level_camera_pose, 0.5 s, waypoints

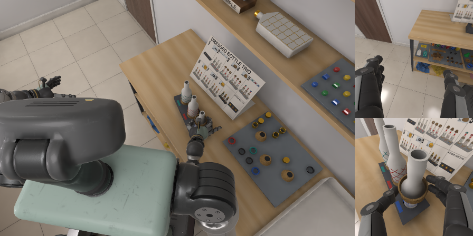R 97 1003 455, 19 54 82, 98 -14 -13, 62, tips 0 -42 145, 23 34 146, 0 38 147, -23 99 132. L -662 983 665, 56 56 61, 71 6 -70, 126, tips 0 76 145, 23 -74 146, 0 -73 147, -23 -74 147. Base. Camera 1155, -2 90 43, 100 3 0
R524751364519554582598486487062t500500500i500500500m500500500r500500500 L335746416556556561571506430126t500500500i500500500m500500500r500500500 B500500500

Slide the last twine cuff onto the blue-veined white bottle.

R525768364519554582598485486048t500507499i500496499m500493499r500500499
